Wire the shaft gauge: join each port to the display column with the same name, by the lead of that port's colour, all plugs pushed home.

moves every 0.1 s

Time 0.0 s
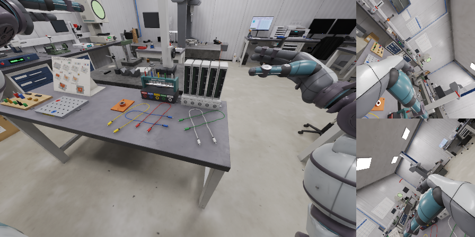C541 R558526340411497546546488588119t521486652i530630654m506630655e605636242 L412496368536503593593496464119t521513652i530370654m506370654e340570275

hold
Li499500500m500502500
Li497500500m500524498
Li494500500m500554482
Li493500499m502567454
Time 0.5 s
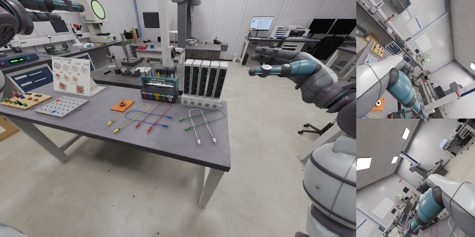C541 R558526340411497546546488588119t521486652i530630654m506630655e605636242 L412496368536503593593496464103t521514652i526371653m505410645e340570275

Lm503549448
Lm502522462
hold
Lm500502492
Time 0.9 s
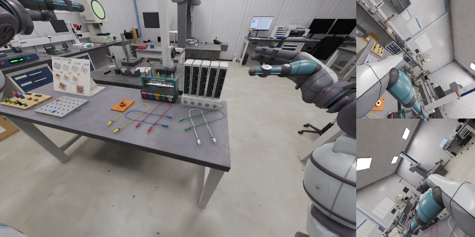C541 R558526340411497546546488588119t521486652i530630654m506630655e605636242 L412496368536503593593496464084t521514652i522375654m508445599e340570275

Lm500500494
Ri499500500m500498500
Ri497500500m500476498
Ri494500500m501446482
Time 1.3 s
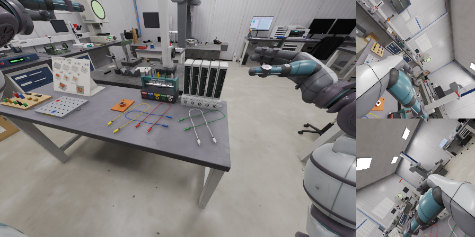C541 R558526340411497546546488588119t521486652i529630654m506624654e605636242 L412496368536503593593496464084t521514652i522375654m508445593e340570275

Ri493500499m502433454
Rm502451448
Rm502478462
hold
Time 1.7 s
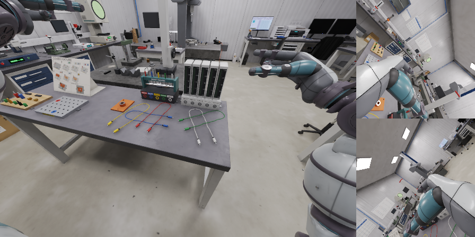C541 R558526340411497546546488588084t521486652i522626654m508555600e605636242 L412496368536503593593496464084t521514652i522375654m508445593e340570275

Rm501498492
Rm500499494
Re508497496
Rm500500498e521491489
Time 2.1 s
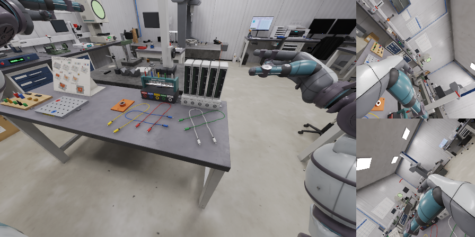C541 R558526340411497546546488588083t521486652i522625654m508554593e606635241 L412496368536503593593496464084t521514652i522375654m508445593e340570275

Re529487485
Re531485484
Re530484484
Re529483484
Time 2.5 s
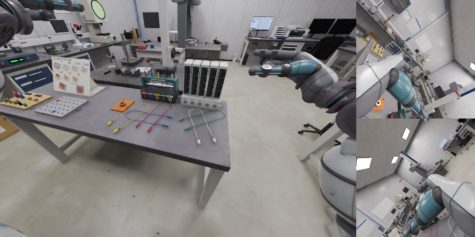C541 R558526340411497546546488588083t521486652i522625654m509554593e619629235 L412495368536503593593496464084t521514652i522375654m508445593e340570275

Re528482485
Re526481485
Re518486489
R500499500
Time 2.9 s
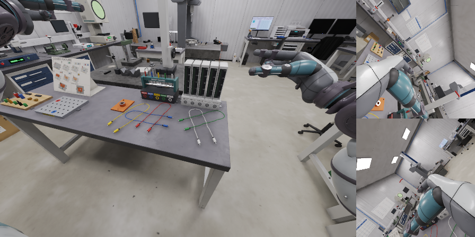C541 R558526340411497546546488588083t521486652i522625654m509554593e629622229 L412496368536503593593496464084t521514652i522375654m508445593e340570275

hold
hold
hold
hold
R507504499497496492500t500502501i499498501 L500498500t500498501i499502501
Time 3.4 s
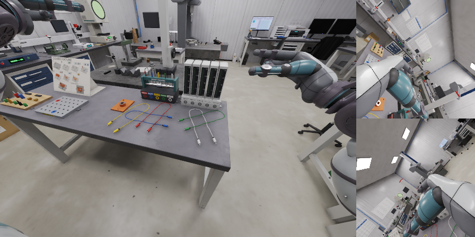C541 R558526340411497546546488588083t521486652i522625654m509554593e630622229 L412496368536503593593496464084t521514652i522375654m508445593e340570275

R514509498495491483500t500505501i499494500 L500497500t500495501i499506500
R520510498494489476500t500508501i500491500 Lt500492501i500509500
R522511498493488470500t500511501i500490500e543438492 Lt500489501i500510500
R521510498495488467500t500512501i500490500 Lt500488501i500510500
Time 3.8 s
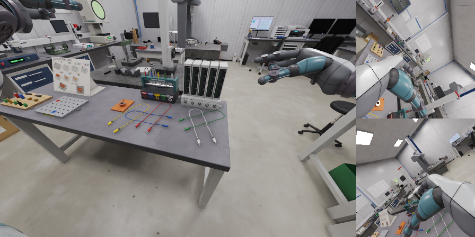C541 R564531339409525534531484594074t521491653i522617655m509554593e648599223 L412495368536502593593496464074t522509653i521383655m508445593e340569275

R518510499497488466500i500490500 Li500510500
R516510498500489465500t500505498i500489496 Lt500495498i500511496
R516510497502490465500t500506499i501489491 Lt500494499i501511491
R516511497504491465500t500508500i502490486 Lt500492500i502510486
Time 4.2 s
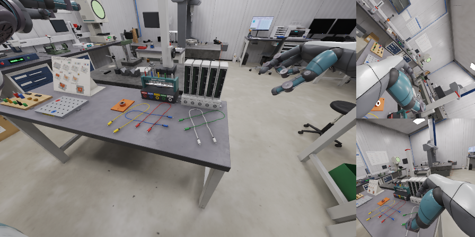C541 R573538337433572518501477597053t522504653i522601651m509554593e656581227 L412495368536503593593496464053t522496653i522399651m508445593e340569275

R515511497507491466500t500508498i503491484 Lt500492498i503509484
R515513496509490467500t500510492i502491489 Lt500490492i502509489
R516516495510488467500t502512485i502491495 Lt502488485i502509495
R520520494511486469500t502511482i501490499 Lt502489482i501510499
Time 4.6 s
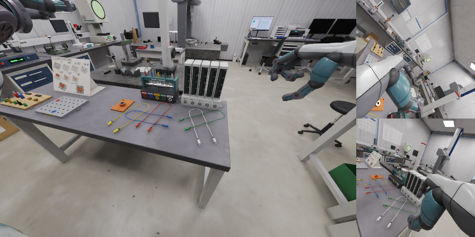C541 R582545336473594521472471592034t523517646i525589635m509554593e658573228 L412495368536503593593496464034t523483646i525411635m508445593e340569275

R524523493512484471500t502510487i501495500 Lt502490487i501505500
R528527492511481474500t500509494i500495500 Lt500491494i500505500
R531530492510479477500t500509498i500496500 Lt500491498i500504500
R533531492509478480500t500507499 Lt500493499
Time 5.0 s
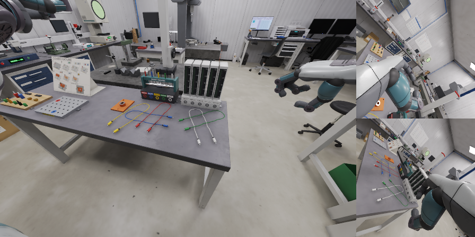C541 R593555333500594533442473577020t524528634i526582635m509554593e661572215 L412495368536503593593496464020t524472634i526418635m508445593e340569275

R532530492509479482500t500503500i500498500 Lt500497500
R526526494509483485500t500502500 Lt500498500i500501500
R518522495509488489500t500502500 Lt500498500
R509513497505493494500t500504500 Lt500496500
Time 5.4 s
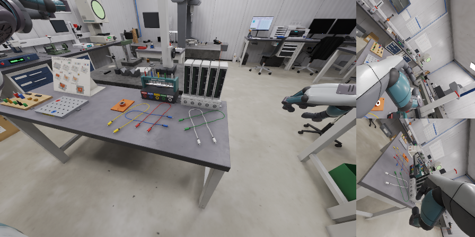C541 R607568331512586549416482552012t524534633i526579635m509554593e663570199 L412495368536503593593496464013t524466633i526420635m508445593e340569275

R502504499t501502499i501497499m500500499 Lt500499499i500502499
R499500501500500500500t500501500i500499500m499500500 Lt501496498i501506498m500500497
Ri500499500m499500500 Lt500499500i500500501m501500500
Rt500501501i500501501m500500501 Lt500498500i500502500m500500499
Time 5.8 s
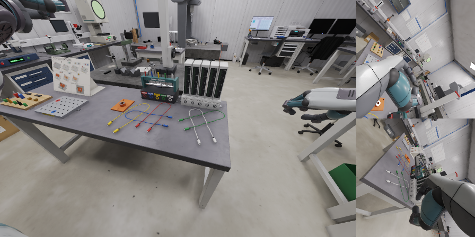C541 R608569331512585551415483550010t524536633i526578635m508554593e663570197 L412495368536503593593496464008t524463632i526423635m509445592e340569275

Rt500501500 Lt500500501i500497501m500500502
Ri500501500 Li500498500 B501502500
B503507500
B505512500
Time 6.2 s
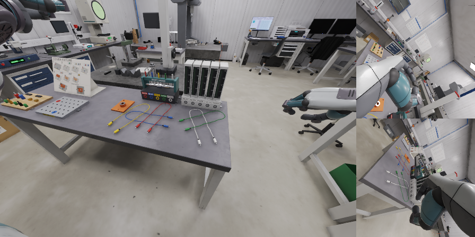C541 R607569331512585551415482550009t524537633i526579635m508554593e663570198 L412494368536502593593496464009t524462633i526421635m508445593e340569275

B506517500
B508521500
R499500500 B510525499
B511528499
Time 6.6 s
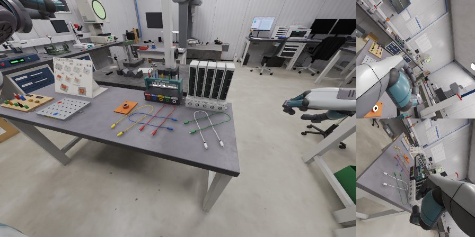C541 R608569331512585551415483550009t524537633i526579635m508554593e664570197 L412495368536503593593496464009t524462633i526421635m508445593e341569274

B512531499
B513533500
B514535500
B515537500
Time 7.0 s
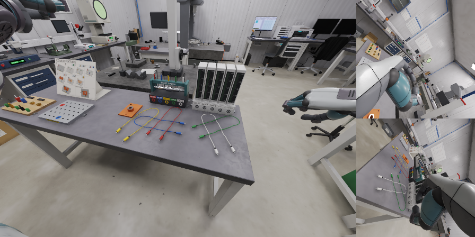C541 R608569330512585551415483550009t524537633i526579635m508554593e663570198 L412495368536503593593496464009t524462633i526421635m508445593e340569275

B515537499
B514537499
B514536499
B514535500
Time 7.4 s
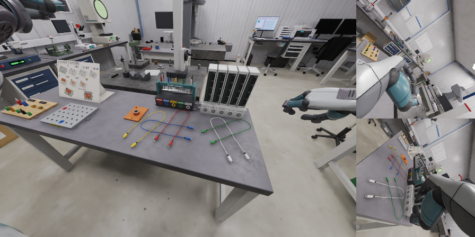C541 R608569330512585551415483550009t524537633i526579635m508554593e663570197 L412495368536503593593496464009t524462633i526421635m508445593e340569275

B513533500
B512530500
B511527499
B509523499
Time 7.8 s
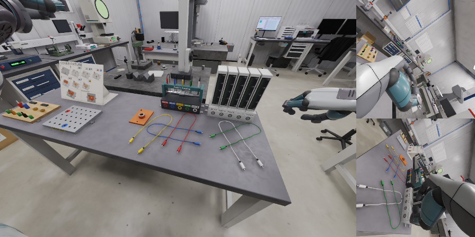C541 R608569330512585551415483550009t524537633i526579635m508554593e665570197 L412495368536503593593496464009t524462633i526421635m508445593e341569274

B507519500
B506515500
B504510500
B502505500
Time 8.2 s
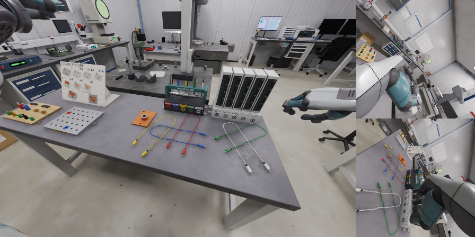C541 R608569330512585551415483550009t524537633i526579635m508554593e664570197 L412495368536503593593496464009t524462633i526421635m508445593e340569275

hold
hold
hold
hold
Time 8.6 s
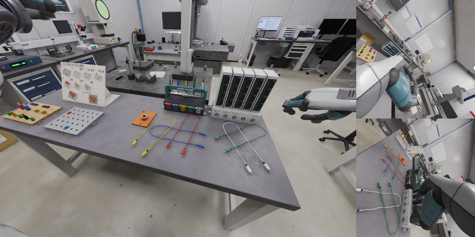C541 R608569331512585551415483550009t524537633i526579635m508554593e663570198 L412495368536503593593496464009t524462633i526421635m508445593e340569275

hold
hold
L501500500
L503501501499501501500
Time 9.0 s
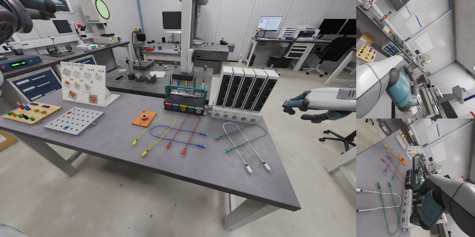C541 R608569330512585551415483550009t524537633i526579635m508554593e663570197 L412495368536503593593496464009t524462633i526421635m508445593e340569275

L506503503498502503500e501500502
L508505505498503504500e502501503
L511507506498503505500e503501505
L515508507497504506500e502501506
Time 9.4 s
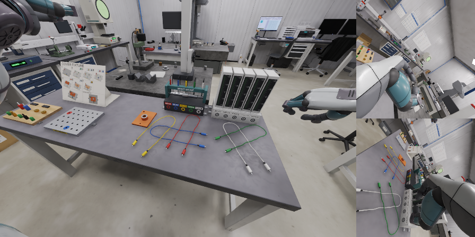C541 R608569330512585551415483550009t524537633i526579635m508554593e663570197 L416498370540508591592501460009t524462633i526421635m508445593e341569276

L518509507496505507500e504499508
L520511508495506508500e504499508
L522513509495508510500e504500507
L525514510495509511500e504499508
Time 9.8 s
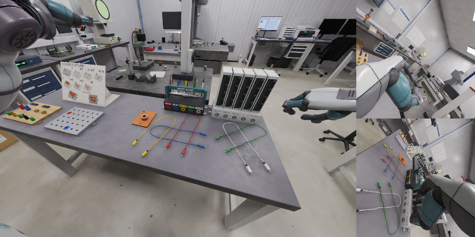C541 R608569330512585551415483550009t524537633i526579635m508554593e663570198 L426503374546521586586510451009t524462633i526421635m508445593e342568280

L527516510494509512500e504498510
L529516509495510513500e507495511
L531518508495511514500
L532519507495511515500e506495511
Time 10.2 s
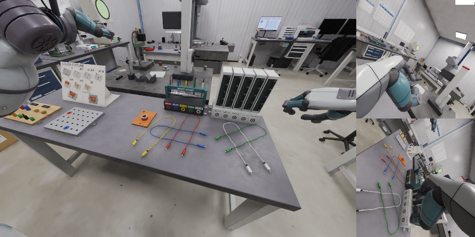C541 R608569330512585551415483550009t524537633i526579635m508554593e663570198 L439512377552538577575522438009t524462633i526421635m508445593e345567284

L534520506495512516500e506493512
L534521506495513516500e506492512
L534522505495513516500e506492512
L534522503496514517500e506491511
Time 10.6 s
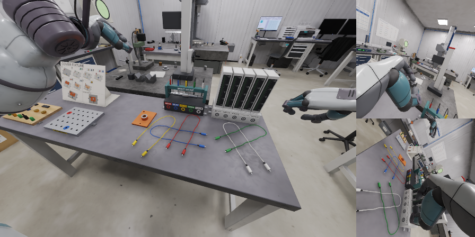C541 R608569330512585551415483550009t524537633i526579635m508554593e663570198 L454522379553556564555534424009t524462633i526421635m508445593e348564290

L534522501497514517500e506488511
L532523500497514517500e504489510
L530523500497515517500e505489510
L528523499498515517500e505489509
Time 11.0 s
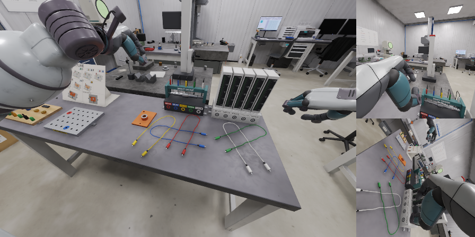C541 R608569330512585551415483550009t524537633i526579635m508554593e663570198 L467532379548572550528541413009t524462633i526421635m508445593e351559296

L527523498498514517500e505487510
L525522497499514517500e505486509
L522521497499514516500e505486508
L520521497499513515500e503486507
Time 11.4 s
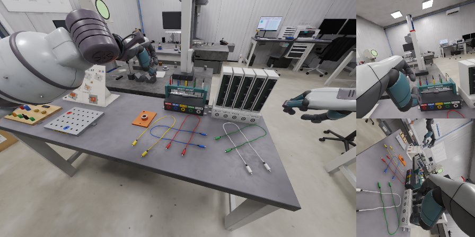C541 R608569330512585551415483550009t524537633i526579635m508554593e663570198 L477543377537584540499544410009t524462633i526421635m508445593e353554300

L517521497499513515500e504486507
L515519497500512514500e503488506
L513518497500511513500e502487505
L511517497500511512500e502488504
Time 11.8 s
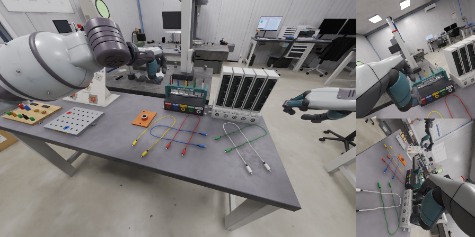C541 R608569330512585551415483550009t524537633i526579635m508554593e663570197 L483551376527590535477541412009t524462633i526421635m508445593e355548303

L508515497500510511500e502488503
L507514497499509510500e503489504
L505512498500508509500e503488503
L504512499500507508500e501491502
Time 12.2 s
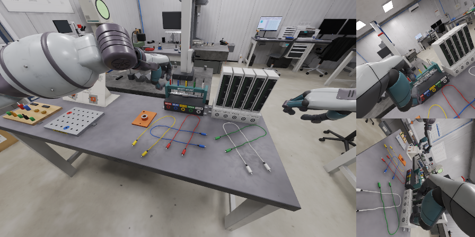C541 R608569330512585551415483550009t524537633i526579635m508554593e663570197 L486558374516593532457536417009t524462633i526421635m508445593e357543305

L503509499500506506500e501491501
L503508499500505505500e500494501
L502506499500504505500e501496502
L501506500500503504500e500496501
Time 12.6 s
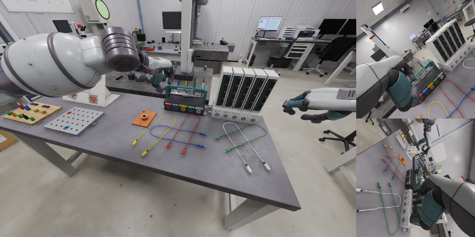C541 R608569330512585551415483550009t524537633i526579635m508554593e663570198 L486561374511594532449533420009t524462633i526421635m508445593e357540306

L500503500500502502500
L500502500500501501500
hold
hold
L502501499
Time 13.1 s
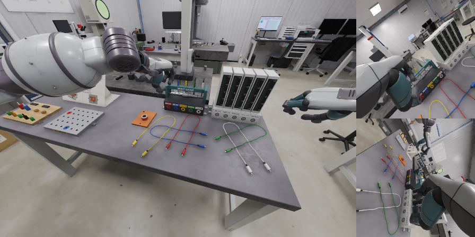C541 R608569330512585551415483550009t524537633i526579635m508554593e663570198 L486562374509594532447532421009t524462633i526421635m508445593e358540306

L514508496499495501500
L530517493497490503500
L545525490496486504500e553502546
L554530488495483505500e569502552
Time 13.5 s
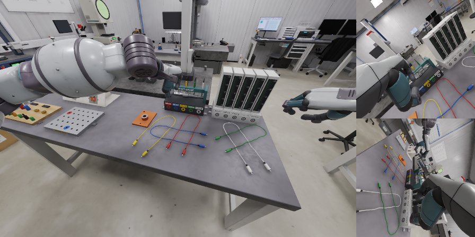C541 R608569330513585551415483550009t524537633i526579635m508554593e664570198 L497569371503596528457527414009t524462633i526421635m508445593e371541318

L557530487495482505500e580504551
L556530486495482504500e584506544
L555531486495482504500e585509537
L555532486495482504500e586513529
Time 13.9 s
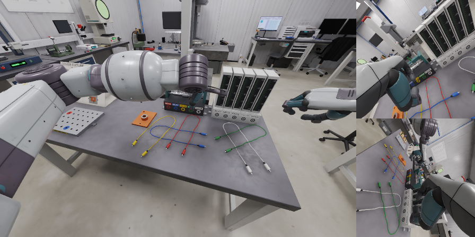C541 R608569330513585551415483550009t524537633i526579635m508554593e663570198 L520582365491598519480517403009t524462633i526421635m508445593e405543337

L555535487495483503500e583504521
L554537488495484502500e577482514
L549543488495485502500e572470508
L543544489496487501500e567469502
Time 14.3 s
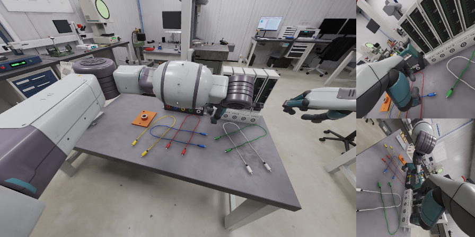C541 R608569330513585551415483550009t524537633i526579635m508554593e663570198 L540596360485598509501509400009t524462633i526421635m508445593e439538343

L535549491497489501500e556486499
L527551494497491500500e544511498
L516542496498494499500e527521498
L507526499
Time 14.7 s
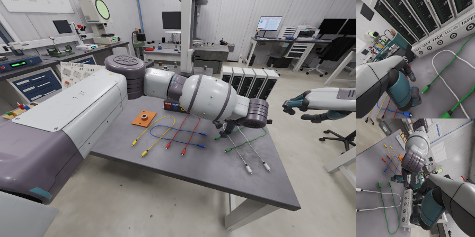C541 R607569330512585551415483550009t524537633i526579635m508554593e663570198 L555620356482598500518504402009t524462633i526421635m508445593e458540343

L502511500500500499500
hold
L500500499500500500500
hold
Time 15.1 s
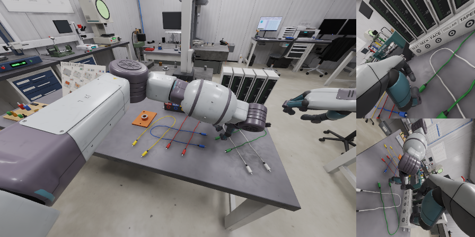C541 R608569331512585551415483550009t524537633i526579635m508554593e663570198 L556623357483598500518504402009t524462633i526421635m508445593e460542343

hold
L501506502
L502511504
L503515504
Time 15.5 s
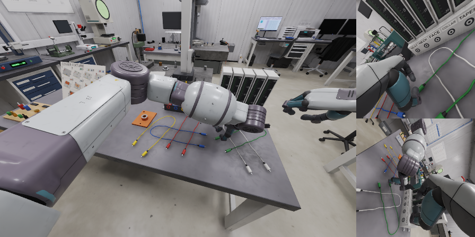C541 R608569331512585551415483550009t524537633i526579635m508554593e663570198 L556626357482598500519503402009t524462633i526421635m508445593e460544343

L503515504
L502515503
L501515501e502506500
L500512500e502504500
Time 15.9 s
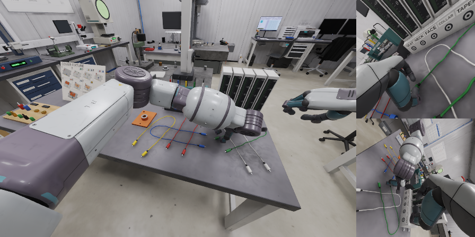C541 R608569330512585551415483550009t524537633i526579635m508554593e663570197 L557632358482598500519503402009t524462633i526421635m508445593e462547342

L500508500e500503500
L500505500
L500505499
L500504499
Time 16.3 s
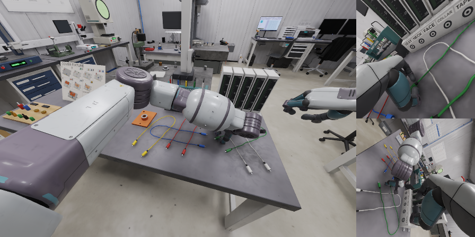C541 R608569330512585551415483550009t524537633i526579635m508554593e663570198 L557634358483599501519504402009t524462633i526421635m508445593e462548342

hold
Lt500501501
hold
Lt500500501
Lt500496501i500504501
hold
